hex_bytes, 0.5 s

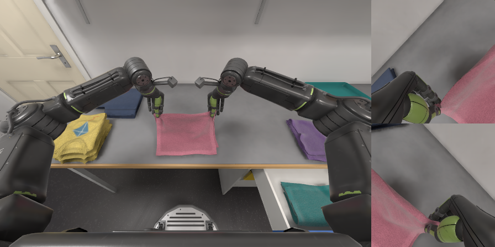R 122 396 406, 3 96 -27, -15 27 95, 0, tips 19 42 125, 23 56 127, 3 47 125, -12 47 122, -28 49 110. L -120 395 407, -4 96 -27, -14 -27 -95, 2, tips 12 -33 125, 21 -49 125, 4 -52 126, -13 -48 122, -28 -49 109. Base. Head 0 49. Camera 1352, 0 75 66, 100 0 0

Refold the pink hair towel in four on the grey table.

78FB4799B86B7FB81AFFF8008008008008008008008008008008008008008008007954BE99A7A08177E7FFF800800800800800800800800800800800800800800800800800800800800
